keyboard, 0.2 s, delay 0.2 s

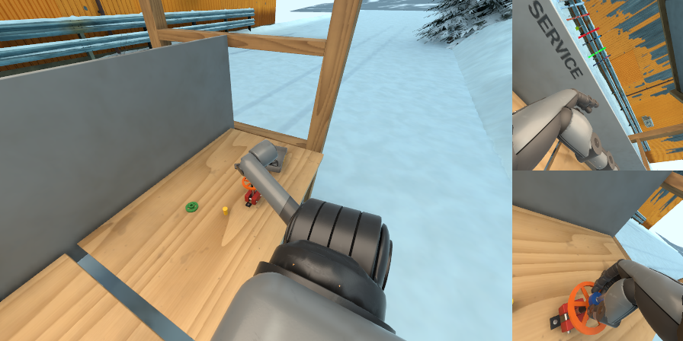R -16 566 620, -1 100 0, -23 0 97, 19, tips 17 28 123, 25 63 124, 6 65 124, -13 42 58. L -577 77 -137, 18 -10 98, 93 -30 -20, 96, tips 17 13 122, 29 -106 123, 6 -107 125, -18 -107 121. Base. Head -62 41. Camera 706, 0 65 76, 100 0 0

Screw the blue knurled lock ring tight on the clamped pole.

R> w1 e24 x15
